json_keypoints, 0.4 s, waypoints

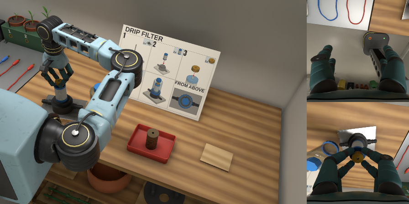R 444 20 159, 0 0 -100, -1 100 0, 15, tips 19 -16 131, 19 16 131, -19 16 131, -19 -16 131. L 287 330 233, 0 0 -100, 0 -100 0, 112, tips 19 66 131, 19 -66 131, -19 -66 131, -19 66 131. Base. Camera -304 -441 896, 71 9 -69, 23 -97 11
{"right": {"points": [444.7, 20.0, 278.8, 444.6, 2.4, 158.8, 444.3, 37.7, 158.8], "thumb": [18.5, -15.8, 131.2], "index": [18.6, 15.7, 131.3], "middle": [-18.6, 15.6, 131.1], "ring": [-18.6, -16.0, 131.0]}, "left": {"points": [287.4, 330.3, 353.5, 287.3, 264.2, 233.6, 287.2, 395.9, 233.3], "thumb": [18.6, 66.1, 131.0], "index": [18.6, -66.1, 131.0], "middle": [-18.6, -66.1, 131.0], "ring": [-18.6, 66.1, 131.0]}, "base": [0.0, 0.0, 0.000]}

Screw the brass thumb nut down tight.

{"right": {"points": [444.4, 20.3, 278.6, 459.7, 11.0, 158.6, 429.3, 29.0, 158.6], "index": [18.6, 16.1, 131.2], "middle": [-18.6, 15.9, 130.8], "ring": [-18.6, -15.9, 131.2]}, "left": {"points": [287.4, 330.3, 353.5, 287.2, 264.3, 233.6, 287.2, 396.0, 233.4]}, "base": [-0.1, -0.1, 0.000]}
